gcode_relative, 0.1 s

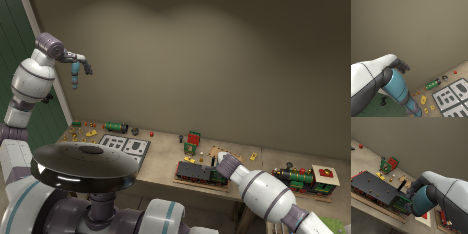R 561 -355 143, 10 0 -100, 99 -2 10, 13, tips 21 41 153, 34 75 155, 10 75 155. L 728 394 475, 0 0 -100, -100 0 0, 119, tips 22 14 152, 33 -129 154, 9 -130 154. Base. Camera -212 -284 1115, 75 15 -64, 21 -98 1

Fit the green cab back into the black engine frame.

T1 G91 G1 X3.1 Y6.6 Z13.6
